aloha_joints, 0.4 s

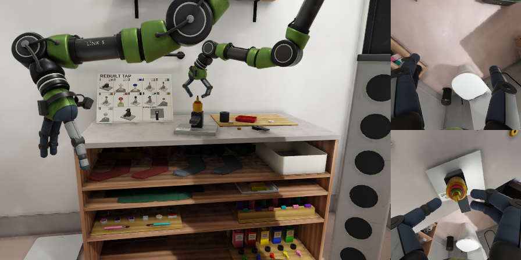R joints -1 16 84 9 -61 166, 633 -195 169, 0 0 -100, -97 -23 0, 49, tips 0 -33 130, 12 32 131, -12 32 131. L joints 41 32 52 -27 -114 -45, 443 593 129, 0 0 -100, -100 0 0, 126, tips 0 75 145, 12 -74 147, -12 -74 147. Torso joints 782. Base. Camera -142 906 344, 56 -79 -24, -81 -58 1
[0.712, 0.564, 0.902, -0.475, -1.986, -0.790, 1.00, 0.000, 0.075, 0.145, 0.012, -0.074, 0.147, -0.012, -0.074, 0.147, -0.017, 0.274, 1.467, 0.159, -1.059, 2.899, 0.39, 0.000, -0.033, 0.130, 0.012, 0.032, 0.131, -0.012, 0.032, 0.131, 0.782, 0.000, 0.000, 0.000]

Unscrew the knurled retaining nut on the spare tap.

[0.712, 0.565, 0.901, -0.475, -1.986, -0.790, 1.00, 0.000, 0.075, 0.145, 0.012, -0.074, 0.147, -0.012, -0.074, 0.147, -0.016, 0.273, 1.461, 0.162, -1.051, 2.895, 0.38, 0.000, -0.034, 0.130, 0.012, 0.032, 0.131, -0.012, 0.032, 0.131, 0.782, 0.000, 0.000, 0.000]
